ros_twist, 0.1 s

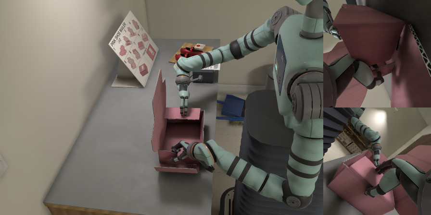R 409 -71 96, -2 38 -92, -6 92 39, 58, tips 13 4 105, 18 75 105, 3 74 105. L 438 150 47, 79 20 -58, -25 97 0, 0, tips 14 -28 90, 16 -41 91, 5 -38 51. Base. Camera 255 884 937, 20 -74 -64, -98 -19 -8

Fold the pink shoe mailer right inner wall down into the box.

right_twist: {linear: {x: 0.009, y: 0.002, z: -0.004}, angular: {x: 0.00, y: 0.00, z: 0.00}}
right_gripper: {position: 0.056}
right_thumb: {thumb_x: 0.000, thumb_y: 0.000, thumb_z: 0.000}
right_index: {index_x: 0.000, index_y: 0.000, index_z: 0.000}
right_middle: {middle_x: 0.000, middle_y: 0.000, middle_z: 0.000}
left_twist: {linear: {x: 0.009, y: 0.002, z: -0.005}, angular: {x: 0.00, y: 0.00, z: 0.00}}
left_gripper: {position: 0.001}
left_thumb: {thumb_x: 0.000, thumb_y: 0.000, thumb_z: 0.000}
left_index: {index_x: 0.000, index_y: 0.000, index_z: 0.000}
left_middle: {middle_x: 0.000, middle_y: 0.000, middle_z: 0.000}
cmd_vel: {linear: {x: 0.000, y: 0.000}, angular: {z: 0.00}}
